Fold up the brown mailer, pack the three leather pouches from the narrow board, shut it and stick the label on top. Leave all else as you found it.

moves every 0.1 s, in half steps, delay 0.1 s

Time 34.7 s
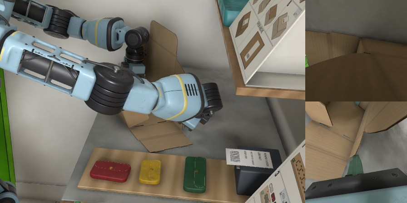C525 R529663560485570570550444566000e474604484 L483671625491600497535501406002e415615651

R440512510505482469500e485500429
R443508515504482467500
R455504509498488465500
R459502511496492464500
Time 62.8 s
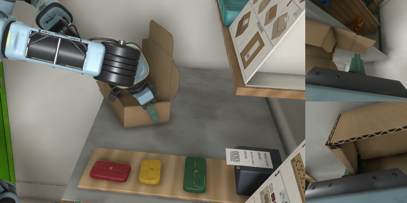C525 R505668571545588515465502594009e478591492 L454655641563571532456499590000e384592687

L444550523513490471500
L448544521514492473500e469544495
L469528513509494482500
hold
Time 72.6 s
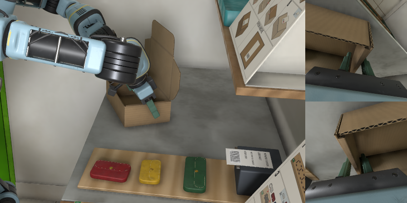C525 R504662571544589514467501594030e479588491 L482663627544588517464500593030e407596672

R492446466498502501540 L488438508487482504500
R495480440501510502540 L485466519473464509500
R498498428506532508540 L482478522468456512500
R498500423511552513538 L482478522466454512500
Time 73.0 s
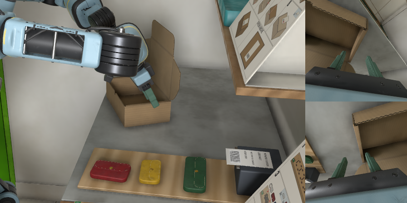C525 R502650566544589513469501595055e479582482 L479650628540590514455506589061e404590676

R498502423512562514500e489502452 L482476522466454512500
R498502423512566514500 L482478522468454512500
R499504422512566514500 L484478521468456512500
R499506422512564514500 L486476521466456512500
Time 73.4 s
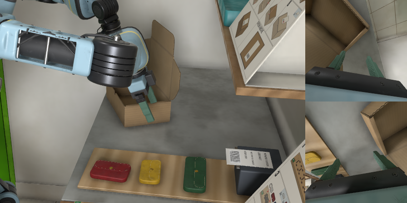C525 R502650549540592504508492599101e476583471 L475644632529596502426521564064e398590680

R498506425512564514500 L493472521466456512500e475492517
R498504428512564514500 L497472521468456512500e478492515
R498504428510564515500 L505472520468454512500e483496511
R498504425510564515500 L512474519468454512500
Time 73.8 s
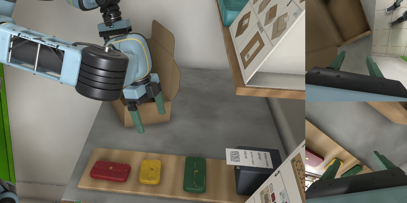C525 R502651530528596495560486579101e472585459 L473638637523596484407526525064e393589684

R499504427512564514500 L517474516468456512500
R498506428512564514500 L521476516468456512500
R498504428512564514500e466494450 L527476514467456510500
R498504429512564514500e464490451 L530478512467456510500
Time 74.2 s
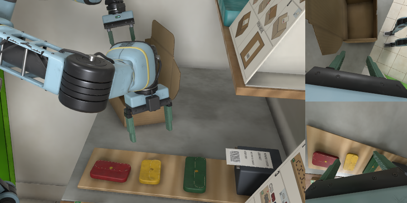C525 R501652514514599493591490539101e465585447 L476632641523592468403519485064e391589685

R498504429512564514500e463492453 L532478511468456512500
R498504434511560513500 L532478511466454512500
R500502460506536508500 L532478511467454510500
L530478512469458509500
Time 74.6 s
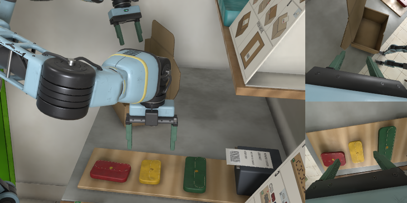C525 R501653500502600498600498497101e457583437 L482627643528585456411505454064e392591684

R500500500500500500500 L520488508480474505500
hold
R500500500
hold
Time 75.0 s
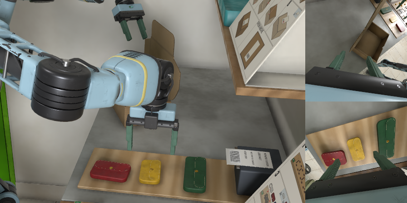C525 R501653497500600500599500487101e456583436 L487624645535578449425490434064e392592684

L500500500
hold
R497500499
L502498499
R497498499
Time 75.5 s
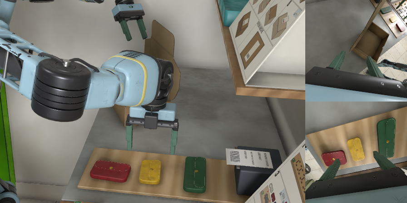C525 R500653497500600500599500487101e456583436 L487624645536578449425491434064e392592684

hold
R500500500
hold
R502512499500500500472
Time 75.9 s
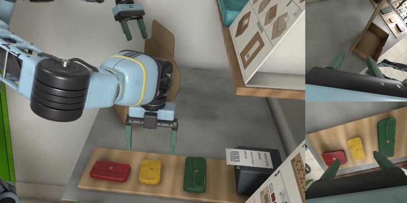C525 R500652497500600500599500487101e456583436 L488623645536578449425491434064e392592684

R503534501500496500500
R503550501500494500500
R504552500500494500500
R504546500500496500500
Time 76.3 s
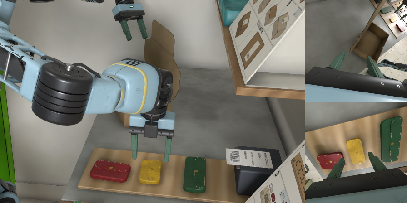C525 R501660497500600500599500490073e457585437 L488624645536578449425491434064e392592684

R502538499
R500532500
R500528500
R498522501
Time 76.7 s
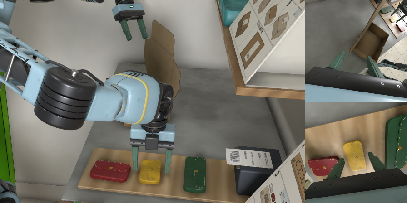C525 R501668497500600500600500491073e458588438 L487623645536578449425491434064e392592684

R500510500
hold
hold
R500500500500500500474
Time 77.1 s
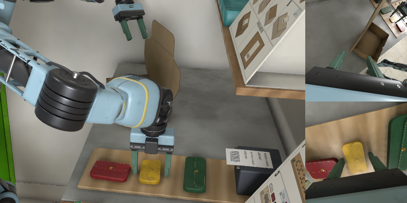C525 R501670497500600500600500491073e458590439 L487623645536578449425491434064e392592684

hold
hold
hold
hold
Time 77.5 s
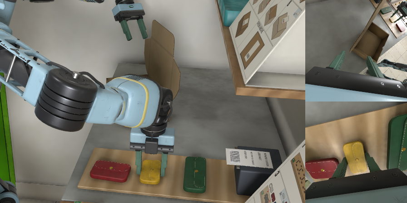C525 R501670497500600500600500491052e458590439 L487623645536578449425491434064e392592684

hold
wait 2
R499452503
R495406509500502500500e496464487
R484402539500512500500e512464505 L498498501
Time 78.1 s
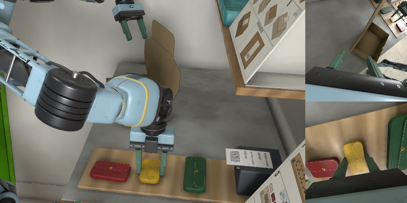C525 R501667497500600500600500491051e458588438 L488624645535578449425491434064e392592684

R471432572498522501500
R465462596498530501500
R461482606500534500500
R458490608500534500500
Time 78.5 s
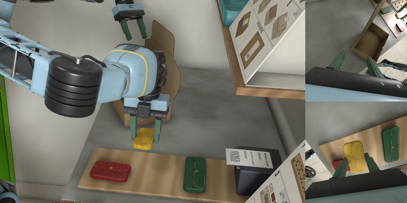C525 R496651511500600499597500476051e463584443 L487623645536578449425491434064e392592684

R458492608500534500500
R460494609502536499500e543508586
R463494610502536499500e539506592 Le500492500
R473494612500536500500e532510600
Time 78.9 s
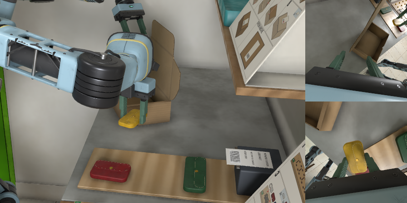C525 R488649532500600499589499455051e472587460 L487623645536578449425491434064e392592684

R483496614500536500500e526512607
R491500616500536500500e519512611
R500500616502536499500e511508613
R505500618502534499500e502506613
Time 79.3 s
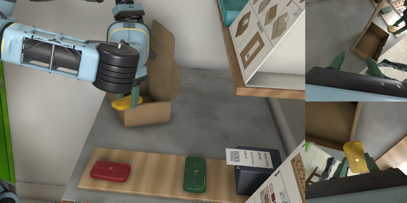C525 R482648560500600499571499430051e478589484 L487624645535578449425491434064e392591684

R506502615502534499500e494506614
R508502615502536499500e485504614
R509500616502534499500e475500615
R509502616502528499500e466498620
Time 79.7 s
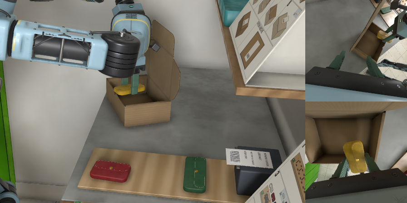C525 R483649582500600499553499415051e477590509 L487624645536578449425491434064e392591684

R507502608501520497500
R506502566501510497500
R504498522
hold
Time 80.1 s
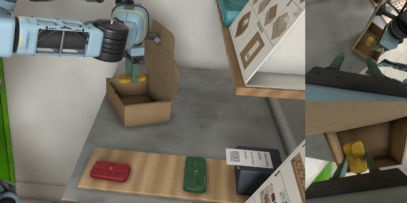C525 R484649606500600499536499407051e469590532 L487624645535578449425491434064e392591684

hold
hold
hold
R506534504500502500500
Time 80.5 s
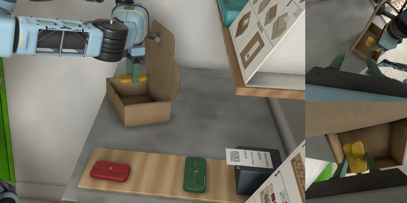C525 R485649607500600500536500407051e469590532 L487623645536578449425491434064e392591684

R510568506500504500500
R506582504500506500500
R502574504500506500500
R500556500
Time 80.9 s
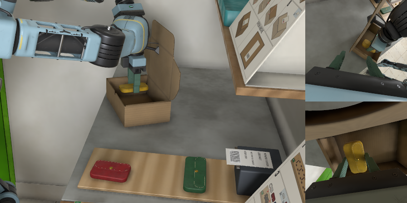C525 R486659608500600500534500406051e466596534 L487624645536578449425491434064e392591684

R500536500
R500526500
R500522500500500500518
R500514500
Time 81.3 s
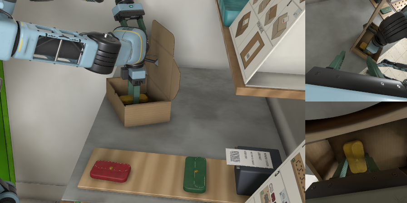C525 R486670608500600499532499405051e464601536 L487623645536578449425491434064e392591684

hold
hold
hold
hold
R500460500e513474491
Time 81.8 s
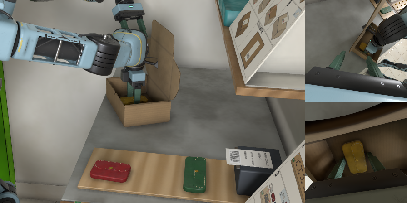C525 R486672608500600500532500405068e463602536 L487623645536578449425491434064e392591684

R500416500e524452486
R502396499e524446486
R500408491500502500531e522456482
R512442452500508500500e534474443
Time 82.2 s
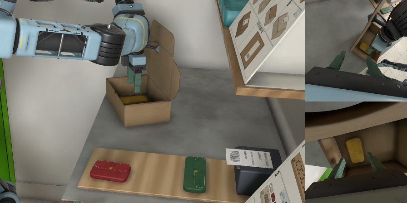C525 R486655608500600500532500405069e467594534 L487623645536578449425491434064e392591684

R525478407500512500500e543492403
R531494382500516500500e542502383
R528494381498516501500e532502384
R527494384499516503500e522500386
